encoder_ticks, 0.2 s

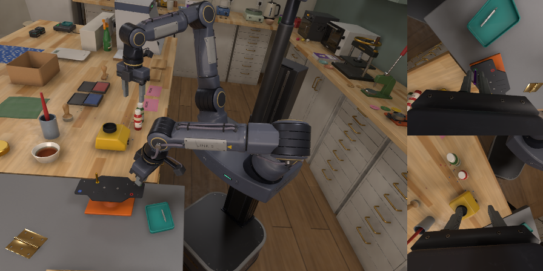R joints -10 2 -12 97 -20 81 159, 381 -310 214, 0 0 -100, -37 93 0, 60. L joints 2 51 45 80 -44 62 -22, 530 -30 93, 9 -30 -95, 95 30 0, 15. Torso joints 496. Camera 848 453 702, -62 -52 -59, -71 69 14
1936,2068,1912,3152,1823,2966,3857,60,2070,2634,2556,2961,1547,2755,1798,15,496

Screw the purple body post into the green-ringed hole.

1936,2068,1912,3153,1823,2966,3857,60,1977,2625,2469,2932,1542,2797,2014,15,496
